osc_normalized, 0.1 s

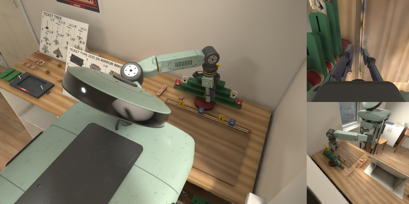R 734 -100 146, 0 -17 -99, -100 -2 0, 27. Base. Camera -133 -242 986, 60 33 -73, 48 -88 0

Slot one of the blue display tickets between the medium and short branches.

[-0.018, -0.141, -0.038, 0.000, 0.000, 0.000, 0.47, 0.000, 0.000, 0.000]
